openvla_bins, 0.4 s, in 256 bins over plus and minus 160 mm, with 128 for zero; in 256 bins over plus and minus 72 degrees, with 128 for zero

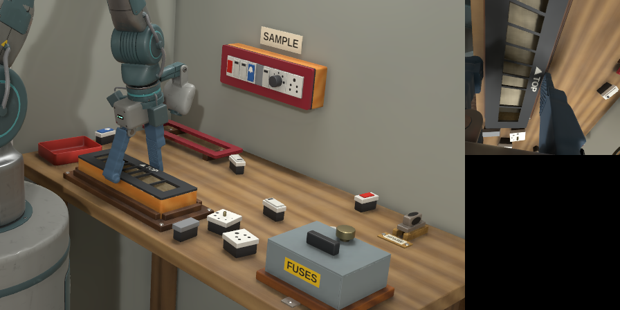R -153 20 1509, 7 89 45, 72 -36 59, 90. Camera 581, 7 -94 -33

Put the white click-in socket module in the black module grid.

140 106 104 128 117 125 159
